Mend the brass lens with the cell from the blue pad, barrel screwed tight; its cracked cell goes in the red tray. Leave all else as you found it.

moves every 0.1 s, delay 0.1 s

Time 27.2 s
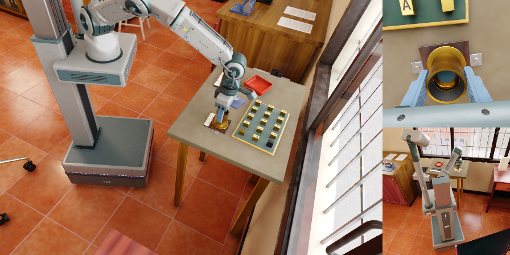C547 R547669422501600500452500412049e470572445

R499485501500502500500
R499477500500504500500
R497474499500504500500
R485479497500504500500
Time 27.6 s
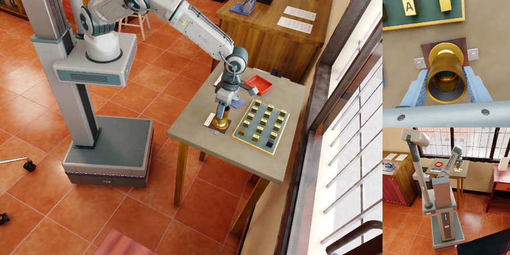C547 R546662422501600500449500414049e469569446

R471486494500504500500
R460493491501504500500
R455499489501504501500
R456503490500505501500
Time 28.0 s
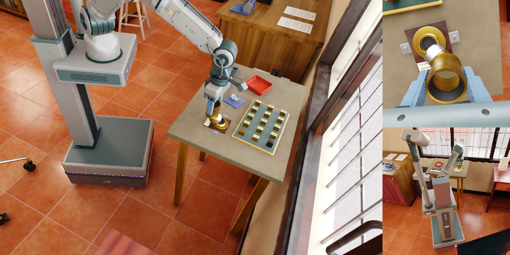C547 R533657419501600500444501417049e460561446

R458507491500505500500
R466518493500503500500
R476527494500502500500
R488528497
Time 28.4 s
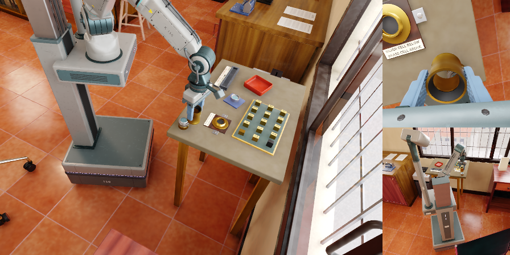C547 R517663415501600500440501420049e450556445

R494523499
R497526501
R499527501
R499522501
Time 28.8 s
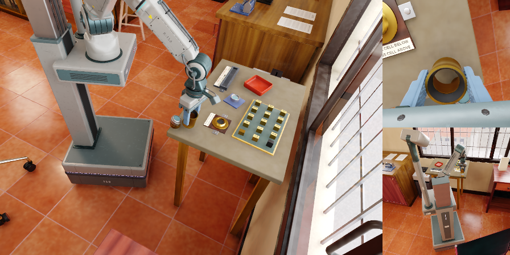C547 R515670414500600500440500420049e451557443

hold
hold
hold
hold
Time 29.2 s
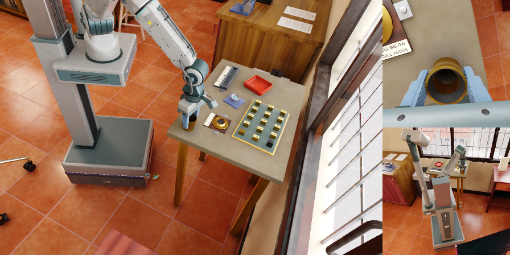C547 R515672414502600499439501420049e451559442

hold
R500503500501500501517
hold
hold
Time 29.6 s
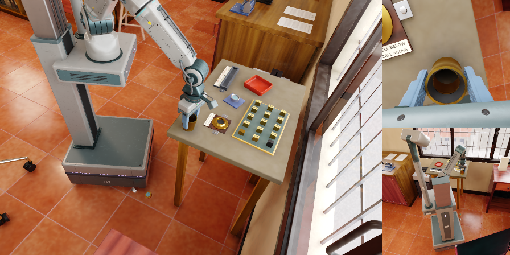C547 R515673414502600500439501421065e451559442

hold
hold
hold
hold
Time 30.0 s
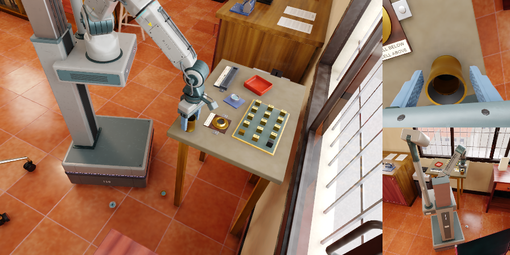C547 R515673414501600500439501421066e451560441

R500492500
R500484500
R499477500
R502474501499500499500
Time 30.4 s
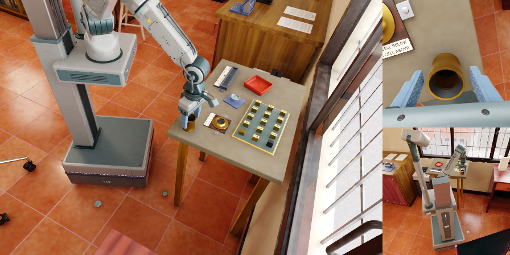C547 R515669414501600500439501420066e450558442

R516479505496499495500
R530488510492498490497
R538495513490497487500
R540498512489497485500
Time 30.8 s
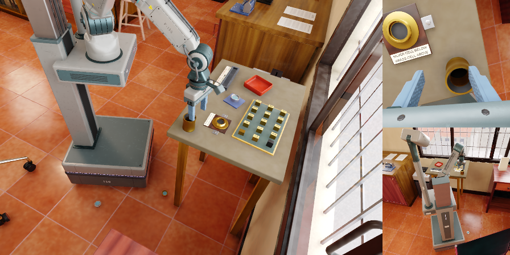C547 R524661417511599493441501419063e449553447

R541500511489497485500
R540502512489497486500
R530505510491497489500
R519506506494498493500
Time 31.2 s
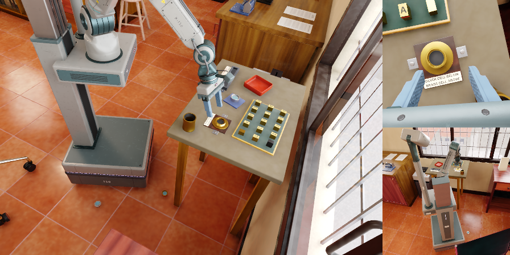C547 R540661423532592480445501416063e456551455

R508504502
hold
R500500500500500499500
hold
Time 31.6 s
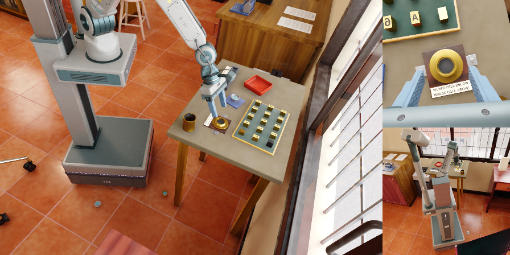C547 R544663424537590477446500416063e460551459

hold
R502509498
R505517497
R508522496
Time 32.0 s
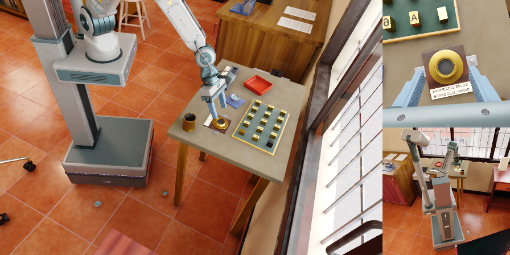C547 R544665424537590477446501416063e461552458

R507519496
R504512498
hold
hold
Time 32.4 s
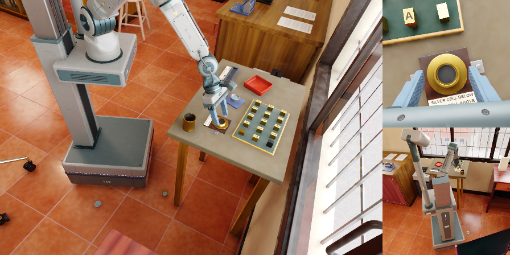C547 R547672423537590477446501416063e466557457

R500499500500500500460
R500500500500500500460
R500500500500500500460
R500500501500500500476
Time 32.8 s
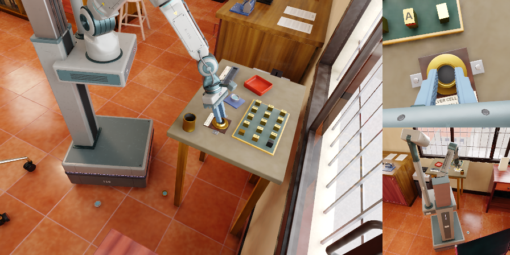C547 R547672423537590477446501416014e466557457

hold
hold
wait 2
R500490500e497495504
R499479500e491490504
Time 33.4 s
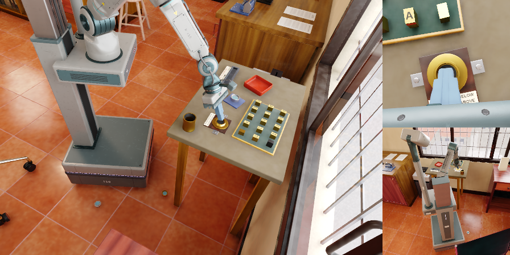C547 R547672423537590477446501416000e466557457

R497467500
R494460498500501500510
R484457495500504501508
R473459492501507501513
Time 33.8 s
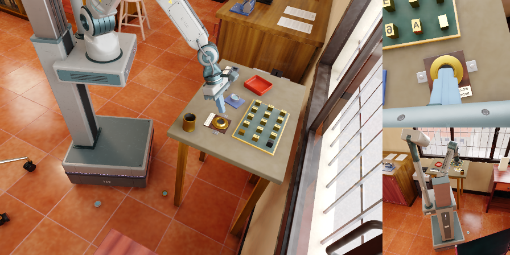C547 R546659422537590477446501416003e459551459

R460472488501509501500
R451486485501511501510
R448496484501513501500
R446500484501514501509
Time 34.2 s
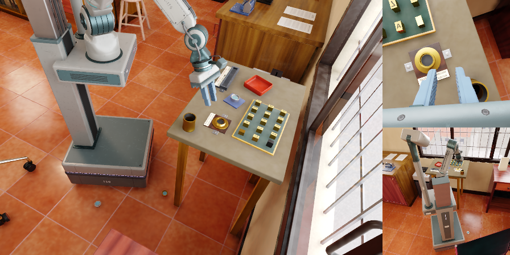C547 R530647417533591473435501424026e447541463

R446501484501514501500
R446501485501513501507
R445502487501513500500
R445503489501514500507
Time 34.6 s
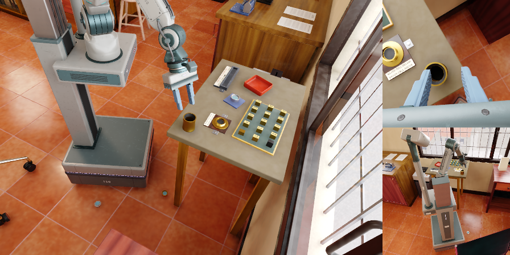C547 R507647409526591468421501438042e437536466

R445504490500514501500
R445505491500514501506
R444505492501515501500
R444506494501515500504
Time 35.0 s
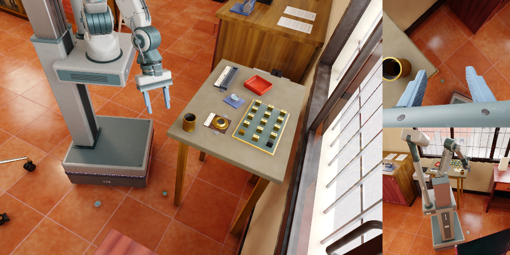C547 R483649404519591464410501456055e430533470

R445507495500515500500
R445508497500515501503
R444509498500515501500
R444510500500515501500
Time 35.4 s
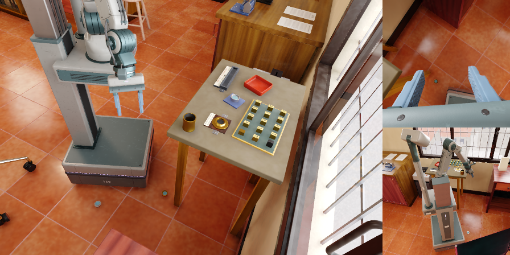C547 R460652401510592462403501477062e425531473

R445510502500515500500
R445511503500516500500
R444512504500516501500
R446512505500515501500
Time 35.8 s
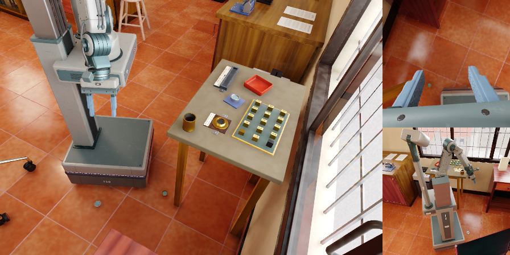C547 R435656401502592461400502499062e422531473

R446513506500516501500
R445513506499516501500
R447513506498515501500
R450511506498514501500
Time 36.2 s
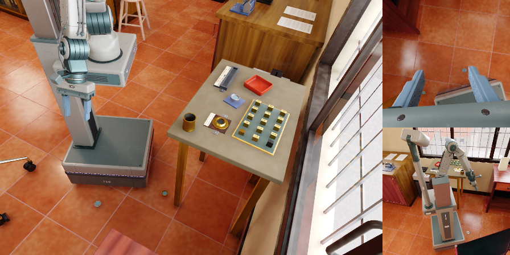C547 R412662402492592461403501523062e422532469

R462508504499511501500
R475506503499508501500
R488503502
hold
